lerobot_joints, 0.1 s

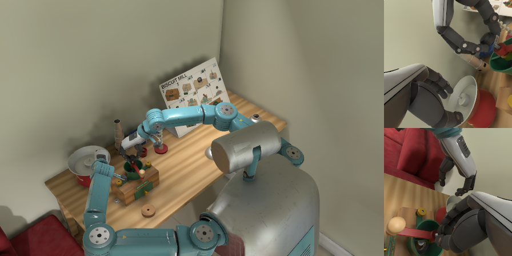R joints 118 -2 -93 60 92 -57 13, 626 114 206, 6 -2 -100, 63 78 2, 21, tips 15 29 124, 21 63 125, 5 65 125. L joints 116 56 -99 99 67 -35 17, 680 239 203, 44 0 -90, -74 57 -36, 40, tips 15 -19 124, 21 -74 125, 4 -74 125. Torso joints 173. Base. Camera -279 704 1290, 52 -55 -66, -71 -70 2
{"right_j1.pos": 117.8, "right_j2.pos": -1.7, "right_j3.pos": -92.8, "right_j4.pos": 60.1, "right_j5.pos": 91.6, "right_j6.pos": -57.1, "right_j7.pos": 12.8, "right_grip.pos": 21, "right_thumb_x.pos": 15.1, "right_thumb_y.pos": 28.7, "right_thumb_z.pos": 124.3, "right_index_x.pos": 20.7, "right_index_y.pos": 63.3, "right_index_z.pos": 125.5, "right_middle_x.pos": 4.6, "right_middle_y.pos": 65.3, "right_middle_z.pos": 125.2, "left_j1.pos": 116.4, "left_j2.pos": 56.3, "left_j3.pos": -99.1, "left_j4.pos": 99.0, "left_j5.pos": 66.9, "left_j6.pos": -34.6, "left_j7.pos": 17.5, "left_grip.pos": 41, "left_thumb_x.pos": 15.0, "left_thumb_y.pos": -19.4, "left_thumb_z.pos": 124.3, "left_index_x.pos": 21.4, "left_index_y.pos": -73.8, "left_index_z.pos": 125.4, "left_middle_x.pos": 3.7, "left_middle_y.pos": -74.1, "left_middle_z.pos": 125.3, "t1.pos": 173.3, "forward.pos": 0.0, "left.pos": 0.0, "turn_left.pos": 0.0}

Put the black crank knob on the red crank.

{"right_j1.pos": 117.8, "right_j2.pos": -1.0, "right_j3.pos": -93.6, "right_j4.pos": 62.1, "right_j5.pos": 90.0, "right_j6.pos": -56.1, "right_j7.pos": 14.4, "right_grip.pos": 6, "right_thumb_x.pos": 17.1, "right_thumb_y.pos": 40.7, "right_thumb_z.pos": 120.3, "right_index_x.pos": 20.2, "right_index_y.pos": 55.3, "right_index_z.pos": 123.3, "right_middle_x.pos": 4.9, "right_middle_y.pos": 61.2, "right_middle_z.pos": 124.1, "left_j1.pos": 116.4, "left_j2.pos": 56.3, "left_j3.pos": -99.1, "left_j4.pos": 99.0, "left_j5.pos": 66.9, "left_j6.pos": -34.7, "left_j7.pos": 17.5, "left_grip.pos": 41, "left_thumb_x.pos": 14.9, "left_thumb_y.pos": -18.6, "left_thumb_z.pos": 124.3, "left_index_x.pos": 21.4, "left_index_y.pos": -73.8, "left_index_z.pos": 125.4, "left_middle_x.pos": 3.7, "left_middle_y.pos": -74.1, "left_middle_z.pos": 125.2, "t1.pos": 173.3, "forward.pos": 0.0, "left.pos": 0.1, "turn_left.pos": 0.0}
